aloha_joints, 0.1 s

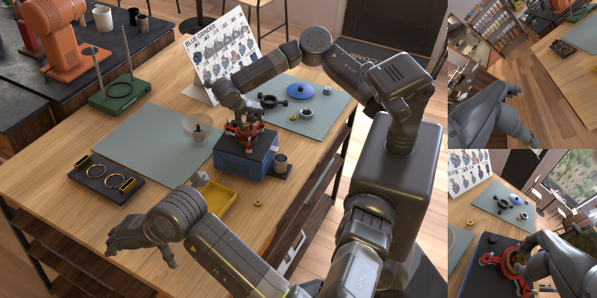R joints 115 20 -123 81 104 -106 160, 493 -212 181, 0 0 -100, -34 -94 0, 18, tips 16 30 124, 23 63 125, 6 64 124, -10 40 64, -21 39 58. L joints 11 109 18 94 106 -78 9, 399 488 408, 0 0 -100, -100 0 0, 96, tips 15 12 123, 21 -106 124, 4 -106 125, -13 -107 122, -28 -104 102. Torso joints 297. Base. Camera 27 858 1142, 34 -65 -68, -90 -44 -2
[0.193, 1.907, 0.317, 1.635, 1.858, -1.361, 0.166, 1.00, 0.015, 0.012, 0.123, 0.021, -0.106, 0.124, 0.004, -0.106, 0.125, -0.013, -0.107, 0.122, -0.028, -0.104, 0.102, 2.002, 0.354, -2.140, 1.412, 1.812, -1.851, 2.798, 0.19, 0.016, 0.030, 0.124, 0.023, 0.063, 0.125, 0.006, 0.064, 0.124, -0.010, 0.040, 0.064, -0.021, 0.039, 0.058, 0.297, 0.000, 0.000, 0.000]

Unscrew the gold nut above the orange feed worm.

[0.193, 1.909, 0.318, 1.636, 1.858, -1.361, 0.168, 1.00, 0.015, 0.012, 0.123, 0.021, -0.106, 0.124, 0.004, -0.106, 0.125, -0.013, -0.107, 0.122, -0.028, -0.104, 0.102, 2.076, 0.432, -2.162, 1.663, 1.588, -1.698, 2.496, 0.02, 0.017, 0.043, 0.120, 0.022, 0.058, 0.124, 0.006, 0.059, 0.122, -0.010, 0.040, 0.061, -0.020, 0.040, 0.056, 0.296, 0.000, 0.000, 0.000]
